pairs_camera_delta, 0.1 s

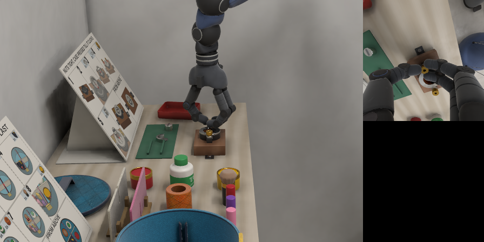R 78 9 1673, 5 93 36, 86 14 -49, 3, tips 0 -16 158, 15 10 159, -15 11 160. Base. Camera 1459, -5 -93 -36

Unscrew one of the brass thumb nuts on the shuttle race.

position x=-1 y=+0 z=-2 rotation rx=-1.2 ry=-22.3 rz=-8.6 grip=-3 thumb thumb_x=+0 thumb_y=+5 thumb_z=-3 index index_x=+0 index_y=-3 index_z=-2 middle middle_x=+0 middle_y=-4 middle_z=-2 | base forward=+0 left=+0 turn_left=+0.0
